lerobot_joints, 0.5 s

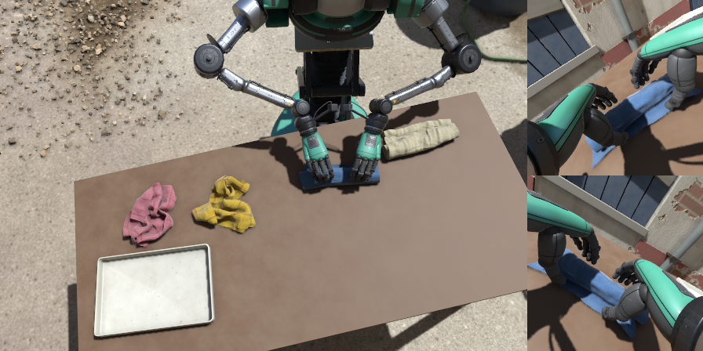R joints 86 48 -109 117 -1 -49 106, 527 -48 838, 35 28 -89, 90 16 40, 62, tips 15 8 125, 21 85 125, 4 85 125, -13 86 122, -28 88 109. L joints 46 44 -64 117 4 -52 70, 529 43 838, 35 -25 -91, -90 17 -39, 64, tips 15 -7 124, 21 -86 126, 4 -86 125, -13 -87 121, -27 -89 109. Torso joints 229. Base. Camera 1152 -166 2154, -42 -7 -91, 0 100 -7
{"right_j1.pos": 85.9, "right_j2.pos": 48.0, "right_j3.pos": -108.7, "right_j4.pos": 117.3, "right_j5.pos": -1.1, "right_j6.pos": -48.8, "right_j7.pos": 105.9, "right_grip.pos": 64, "right_thumb_x.pos": 14.9, "right_thumb_y.pos": 8.4, "right_thumb_z.pos": 124.7, "right_index_x.pos": 21.5, "right_index_y.pos": 85.3, "right_index_z.pos": 125.3, "right_middle_x.pos": 3.8, "right_middle_y.pos": 85.0, "right_middle_z.pos": 125.4, "right_ring_x.pos": -12.7, "right_ring_y.pos": 85.6, "right_ring_z.pos": 121.5, "right_little_x.pos": -28.0, "right_little_y.pos": 88.0, "right_little_z.pos": 109.0, "left_j1.pos": 45.8, "left_j2.pos": 44.1, "left_j3.pos": -64.1, "left_j4.pos": 116.6, "left_j5.pos": 3.5, "left_j6.pos": -52.0, "left_j7.pos": 70.3, "left_grip.pos": 67, "left_thumb_x.pos": 14.8, "left_thumb_y.pos": -7.2, "left_thumb_z.pos": 124.2, "left_index_x.pos": 20.9, "left_index_y.pos": -86.2, "left_index_z.pos": 125.5, "left_middle_x.pos": 3.9, "left_middle_y.pos": -86.2, "left_middle_z.pos": 124.9, "left_ring_x.pos": -12.8, "left_ring_y.pos": -86.8, "left_ring_z.pos": 121.3, "left_little_x.pos": -27.3, "left_little_y.pos": -88.6, "left_little_z.pos": 109.0, "t1.pos": 228.9, "forward.pos": 0.0, "left.pos": 0.0, "turn_left.pos": 0.0}

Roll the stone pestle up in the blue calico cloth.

{"right_j1.pos": 99.5, "right_j2.pos": 42.4, "right_j3.pos": -114.2, "right_j4.pos": 107.8, "right_j5.pos": 43.4, "right_j6.pos": -39.5, "right_j7.pos": 87.2, "right_grip.pos": 64, "right_thumb_x.pos": 15.0, "right_thumb_y.pos": 8.6, "right_thumb_z.pos": 124.8, "right_index_x.pos": 21.5, "right_index_y.pos": 85.5, "right_index_z.pos": 125.3, "right_middle_x.pos": 3.8, "right_middle_y.pos": 85.1, "right_middle_z.pos": 125.3, "right_ring_x.pos": -12.7, "right_ring_y.pos": 85.7, "right_ring_z.pos": 121.5, "right_little_x.pos": -28.8, "right_little_y.pos": 87.5, "right_little_z.pos": 109.5, "left_j1.pos": 57.9, "left_j2.pos": 40.3, "left_j3.pos": -64.9, "left_j4.pos": 106.5, "left_j5.pos": 38.4, "left_j6.pos": -60.4, "left_j7.pos": 57.5, "left_grip.pos": 67, "left_thumb_x.pos": 14.7, "left_thumb_y.pos": -6.8, "left_thumb_z.pos": 124.1, "left_index_x.pos": 20.9, "left_index_y.pos": -86.0, "left_index_z.pos": 125.5, "left_middle_x.pos": 3.9, "left_middle_y.pos": -86.3, "left_middle_z.pos": 124.9, "left_ring_x.pos": -12.9, "left_ring_y.pos": -86.4, "left_ring_z.pos": 121.4, "left_little_x.pos": -27.2, "left_little_y.pos": -88.7, "left_little_z.pos": 108.9, "t1.pos": 228.9, "forward.pos": 0.1, "left.pos": 0.0, "turn_left.pos": 0.0}
